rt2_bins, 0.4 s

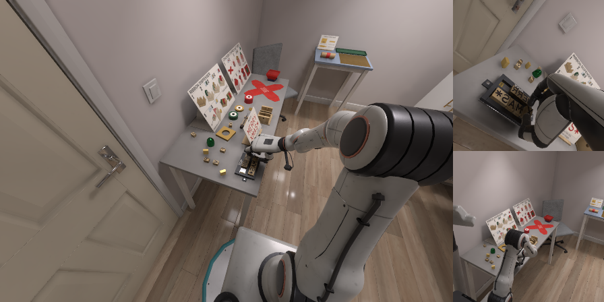R 551 196 36, 17 14 -97, 7 98 16, 11, tips 25 43 155, 25 88 157, 9 63 92, -14 60 82, -31 59 74. Base. Camera 14 182 721, 60 21 -77, 33 -95 0

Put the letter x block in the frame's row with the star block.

0 128 126 123 114 129 127 255 128 128 128 128 128 128 128 128 128 128 128 128 128 128 128 128 128 128
